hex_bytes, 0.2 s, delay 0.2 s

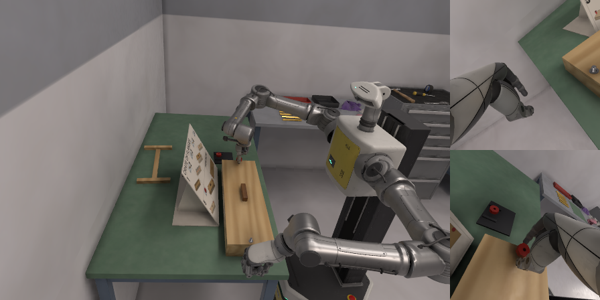R 130 780 1245, -1 100 0, 18 0 98, 21, tips 14 25 134, 16 77 135, 7 47 80, -11 43 71. L 146 763 560, 0 100 0, 100 0 1, 14, tips 15 -29 134, 16 -72 135, 7 -47 80, -11 -43 71. Base. Camera 866, 4 51 86, 100 -7 0

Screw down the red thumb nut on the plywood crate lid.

7FF801807800800800DE78068138008017E9801800800800800800800800800800800800800DE0800800800800800800800800800800800800800800800
